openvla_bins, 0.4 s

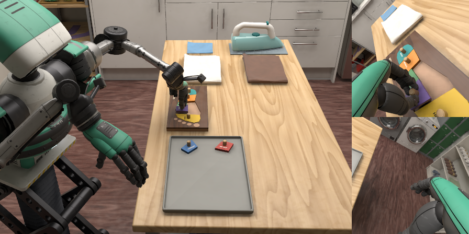R -127 123 950, 3 84 54, 92 19 -34, 96, tips 15 -12 123, 21 106 124, 4 106 125, -13 107 122, -28 104 102. L 25 -50 1642, 3 84 55, -15 54 -82, 6, tips 16 -35 124, 24 -57 126, 6 -55 124, -10 -43 56, -22 -42 51. Base. Camera 899, -3 -84 -54

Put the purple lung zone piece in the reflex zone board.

128 128 128 128 128 128 255 128 128 128 128 128 128 128 128 128 128 128 128 128 128 128 128 133 131 128 128 128 0 128 128 128 128 128 128 128 128 128 128 128 128 128 128 128 128 128 128
